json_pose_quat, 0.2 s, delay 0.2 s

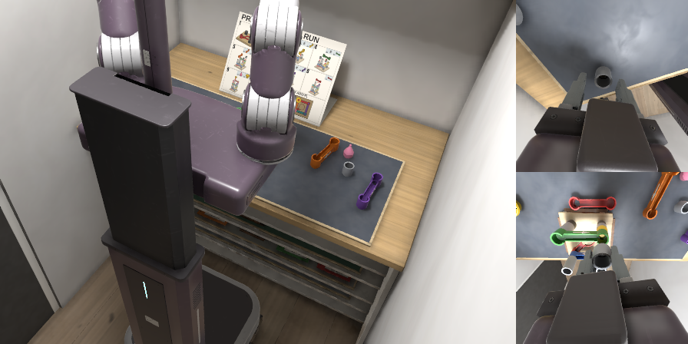R 386 -60 239, -1 0 -100, 20 -98 0, 33. L 283 357 66, 0 -1 -100, -55 -83 0, 56. Base. Camera -679 -491 1111, 64 27 -72, 45 -89 6
{"right": {"position": [0.386, -0.060, 0.239], "rotation": [0.001, 0.995, 0.100, -0.004], "gripper": 0.033}, "left": {"position": [0.283, 0.357, 0.066], "rotation": [0.002, 0.957, -0.290, 0.001], "gripper": 0.056}, "base": [0.000, 0.000, 0.000]}

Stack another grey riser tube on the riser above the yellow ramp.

{"right": {"position": [0.385, -0.061, 0.233], "gripper": 0.023}, "left": {"position": [0.283, 0.356, 0.063]}}
